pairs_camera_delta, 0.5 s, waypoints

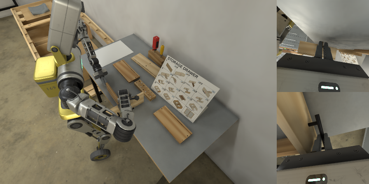R -88 140 1074, 0 60 80, 55 67 -50, 11. L -269 -62 1268, 45 89 2, 84 -43 33, 6. Base. Camera 1001, 0 -60 -80

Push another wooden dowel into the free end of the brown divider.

R: position x=+0 y=+0 z=+0 rotation rx=+0.0 ry=+0.0 rz=+0.0 grip=-11 | L: position x=+3 y=+3 z=-1 rotation rx=+0.0 ry=-0.1 rz=+0.1 grip=-6 | base forward=+0 left=+0 turn_left=+0.0
